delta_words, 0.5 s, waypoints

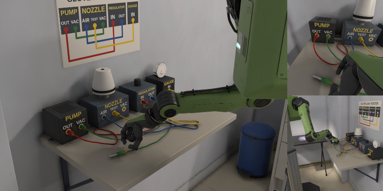R -61 548 886, -36 89 -29, -51 8 85, 14, tips 17 26 107, 17 68 108, 6 44 74, -10 40 66. Base. Camera 570, 0 37 93, 100 1 0

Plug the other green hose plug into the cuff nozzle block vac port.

R left 18 down 26 near 13 tipnear 1 ccw 1 tipright 1 open 1t500500500i500500500m500500500r500500500 B500500500
